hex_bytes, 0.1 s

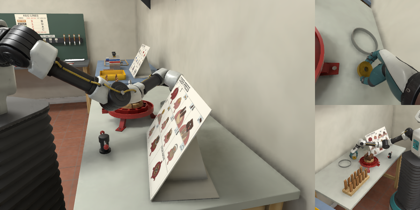R 94 425 1121, 0 100 0, 30 0 95, 48, tips 15 15 124, 24 78 125, 7 79 125, -10 42 56, -22 41 51. Base. Camera 454, 0 33 94, 100 0 0

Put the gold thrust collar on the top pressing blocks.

8817C57118098027B7A5F800800800800800800800800800800800800800800800800800800
